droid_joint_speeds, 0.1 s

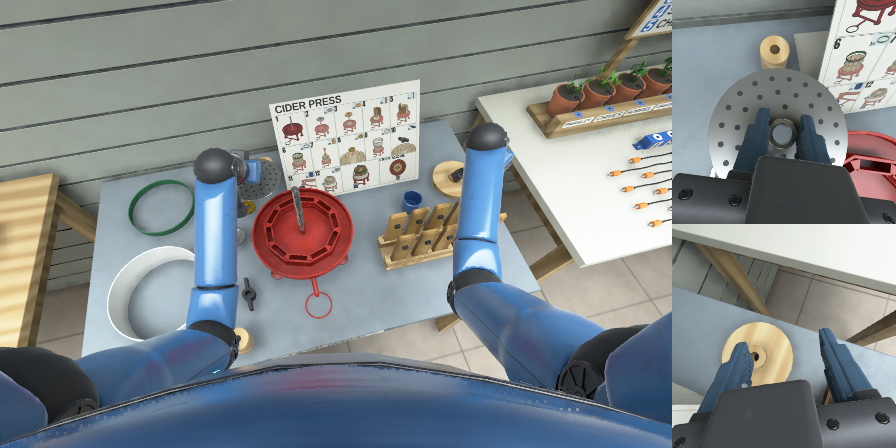R joints 13 23 84 -24 -74 37, 651 -435 189, 41 -49 -77, -77 -64 0, 65. L joints -1 11 106 3 -81 -5, 616 193 202, 58 -7 -81, -11 -99 0, 28. Torso joints 682. Base. Camera 99 -1 869, 48 -2 -88, -3 -100 0

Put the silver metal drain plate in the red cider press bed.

[-0.01, 0.03, -0.06, -0.01, 0.02, 0.02, 0.31, 0.01, 0.02, -0.05, 0.01, 0.02, -0.01, 0.99, 0.000, -0.100, -0.087, 0.49]
